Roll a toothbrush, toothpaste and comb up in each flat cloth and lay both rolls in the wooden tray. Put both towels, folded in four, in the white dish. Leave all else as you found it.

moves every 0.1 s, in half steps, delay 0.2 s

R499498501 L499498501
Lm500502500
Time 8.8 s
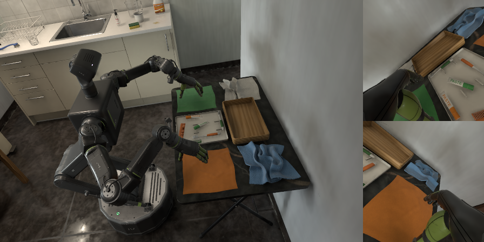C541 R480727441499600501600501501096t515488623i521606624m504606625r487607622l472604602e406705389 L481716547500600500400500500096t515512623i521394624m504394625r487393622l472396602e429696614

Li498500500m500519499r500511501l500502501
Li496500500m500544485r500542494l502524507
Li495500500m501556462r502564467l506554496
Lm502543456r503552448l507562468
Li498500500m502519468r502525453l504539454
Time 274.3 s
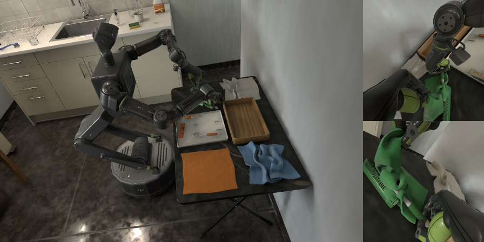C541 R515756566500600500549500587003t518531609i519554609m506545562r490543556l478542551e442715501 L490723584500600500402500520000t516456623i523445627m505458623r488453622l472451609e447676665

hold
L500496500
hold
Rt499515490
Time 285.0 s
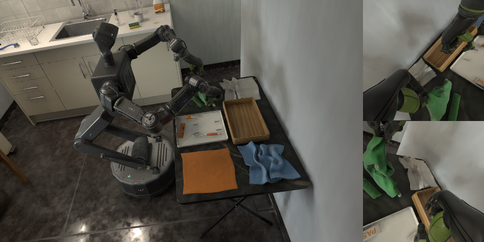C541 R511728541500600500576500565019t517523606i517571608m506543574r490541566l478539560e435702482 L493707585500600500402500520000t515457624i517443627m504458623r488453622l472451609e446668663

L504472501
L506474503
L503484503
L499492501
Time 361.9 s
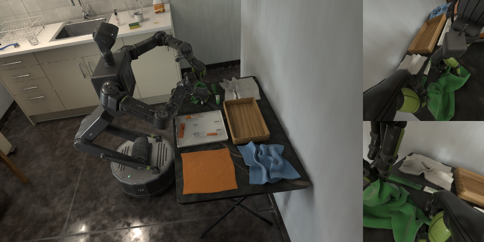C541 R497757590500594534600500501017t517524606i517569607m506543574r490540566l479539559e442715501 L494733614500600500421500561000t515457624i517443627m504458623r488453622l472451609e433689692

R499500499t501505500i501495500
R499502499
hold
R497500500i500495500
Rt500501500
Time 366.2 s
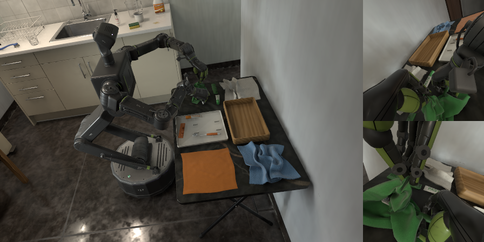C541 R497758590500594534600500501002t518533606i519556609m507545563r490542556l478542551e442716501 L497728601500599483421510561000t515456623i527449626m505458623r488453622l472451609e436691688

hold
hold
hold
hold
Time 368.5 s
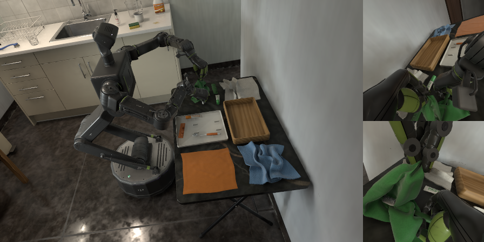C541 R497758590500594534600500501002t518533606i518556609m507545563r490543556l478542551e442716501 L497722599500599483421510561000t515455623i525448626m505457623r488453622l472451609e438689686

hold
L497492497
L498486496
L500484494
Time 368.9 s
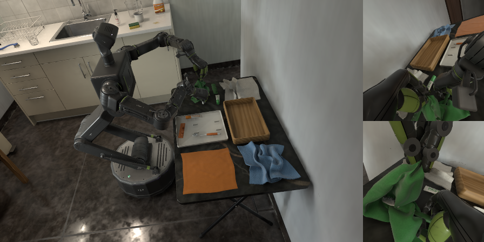C541 R497758590500594534600500501002t518533606i518556609m507545563r490543556l478542551e442716501 L497722599500599483421510561000t515455623i525448626m505457623r488453622l472451609e438689686

L500486494
L498490496
hold
hold
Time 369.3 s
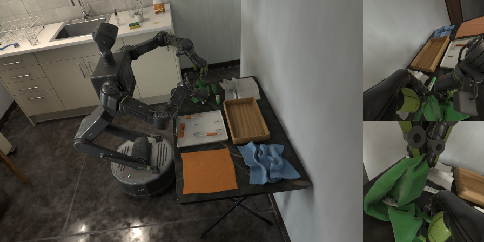C541 R497758590500594534600500501002t518533606i518556609m507545563r490543556l478542551e442716501 L497719598500599483421510561000t515455623i525448626m505457623r488453622l472451609e438688685

hold
hold
hold
hold
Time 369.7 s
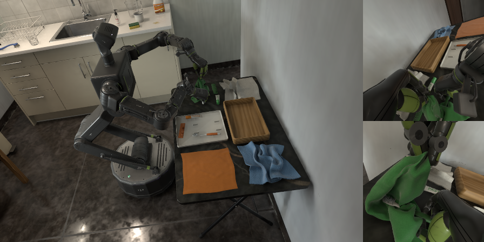C541 R497758590500594534600500501002t518533606i518556609m507545563r490543556l478542551e442716501 L497719598500599483421510561000t515455623i525448626m505457623r488453622l472451609e438688685

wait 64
L500490497t503480490
L500482494t503481492m500502499
L501476493t503482492i494517493
L503476494t503483492
L503478494
L503482494i493515493e503486494
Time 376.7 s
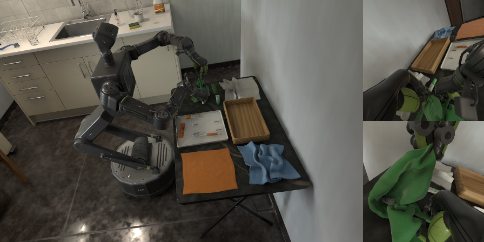C541 R497758590500594534600500501002t518533606i518556609m507545563r490543556l478542551e442716501 L498716597500599483421510561000t515455623i526448626m504457623r488453622l472451609e439686683

L501488496t502484493
Lm500501499
Li492513495
hold
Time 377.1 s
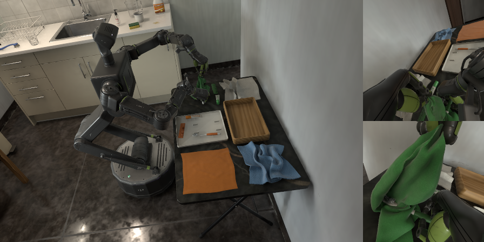C541 R497758590500594534600499501002t518533606i518556609m507545563r490543556l478542551e442716501 L499713596500599483421510561000t515455623i527451625m504458623r488453622l472451609e440684683

hold
Li496516493
hold
hold
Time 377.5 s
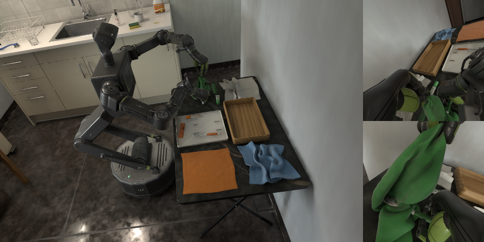C541 R497758590500594534600499501002t518533606i518556609m507545563r490543556l478542551e442716501 L499713597500599483421510561000t513454622i522447627m504456623r488453622l472451609e440684683

L499492499
L501484496
L501480493
L500478494
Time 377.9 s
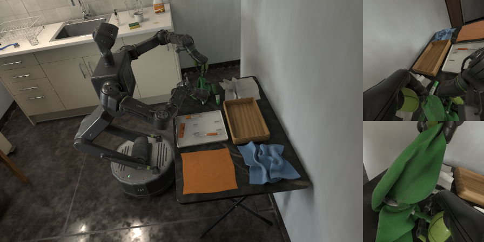C541 R497758590500594534600499501002t518533606i518556609m507545563r490543556l478542551e442716501 L499712596500599483421510561000t511453622i520446627m503454624r488453622l472451609e440683682

L500478494
L500478494
L500484494
hold
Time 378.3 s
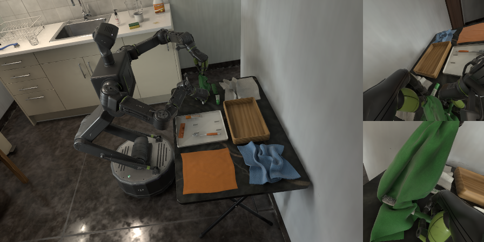C541 R497758590500594534600499501002t518533606i518556609m507545563r490543556l478542551e442716501 L499708595500599483421510561000t511453622i520446627m503454624r488453622l472451609e441681681

hold
L499498501
hold
hold
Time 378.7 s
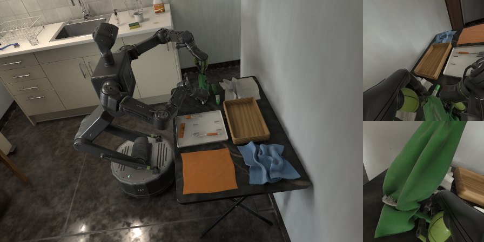C541 R497758590500594534600499501002t518533606i518556609m507545563r490543556l478542551e442716501 L499707595500599483421510561000t511453622i520446627m503454624r488453622l472451609e441681680

hold
hold
hold
hold
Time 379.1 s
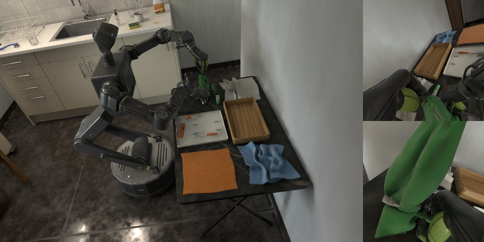C541 R497758590500594534600499501002t518533606i518556609m507545563r490543556l478542551e442716501 L499707595500599483421510561000t511453622i520446627m503454624r488453622l472451609e441681680

hold
hold
hold
hold
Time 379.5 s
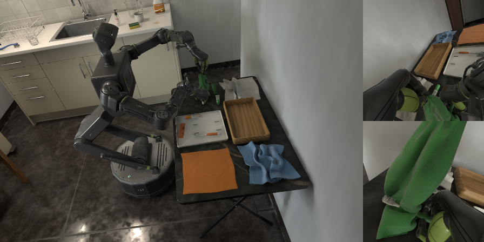C541 R497758590500594534600499501002t518533606i518556609m507545563r490543556l478542551e442716501 L499707595500599483421510561000t511453622i520446627m503454624r488453622l472451609e441681680

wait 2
L499488499
L499480499
L499478499
L499478499
L499476499
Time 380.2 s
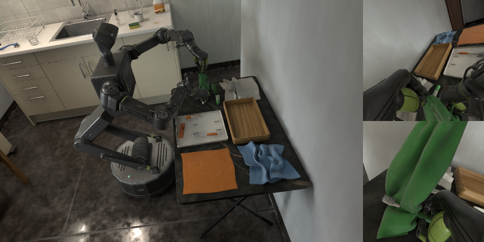C541 R497758590500594534600499501002t518533606i518556609m507545563r490543556l478542551e442716501 L499704595500599483421510561000t511453622i520446627m503454624r488453622l472451609e441680680

L499478499
L499478499
L499480499
L497486500
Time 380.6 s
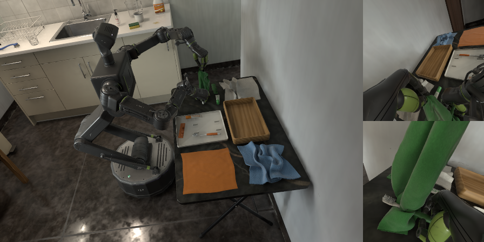C541 R497758590500594534600499501002t518533606i518556609m507545563r490543556l478542551e442716501 L499700595500599483421510561000t511453622i520446627m503454624r488453622l472451609e441678679

hold
hold
hold
hold
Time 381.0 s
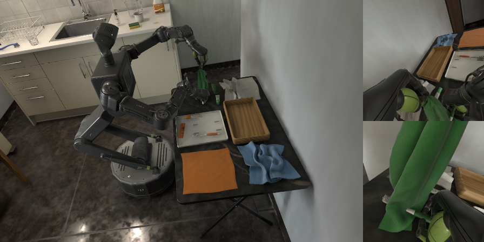C541 R497758590500594534600499501002t518533606i518556609m507545563r490543556l478542551e442716501 L499698595500599483421510561000t511453622i520446627m503454624r488453622l472451609e441677679

hold
hold
hold
hold
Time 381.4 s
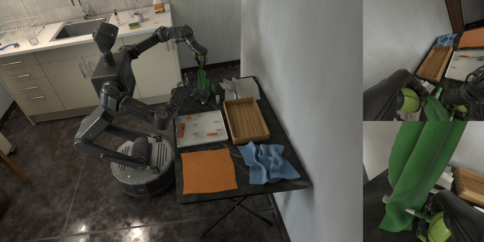C541 R497758590500594534600499501002t518533606i518556609m507545563r490543556l478542551e442716501 L499698595500599483421510561000t511453622i520446627m503454624r488453622l472451609e441677679

L499488499
L500480500
L499476499
L497478500
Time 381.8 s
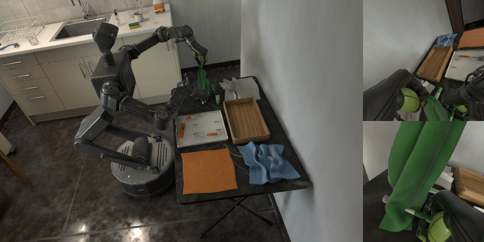C541 R497758590500594534600499501002t518533606i518556609m507545563r490543556l478542551e442716501 L499697595500599483421510561000t511453622i520446627m503454624r488453622l472451609e441676678

L499478501
L499476501
L497476500e497482497
L497478500
